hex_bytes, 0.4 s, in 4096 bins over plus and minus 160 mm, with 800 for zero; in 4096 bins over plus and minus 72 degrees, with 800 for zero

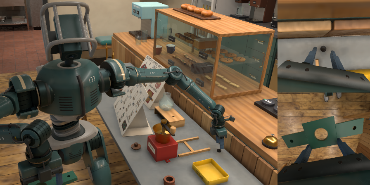R -262 648 682, -1 100 0, 83 0 56, 83. L 478 931 1386, 20 98 4, 11 1 -99, 46. Base. Camera 982, 1 42 91, 100 -3 0

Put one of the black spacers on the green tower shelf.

8008008008008008005937F3801879800800800959800800800
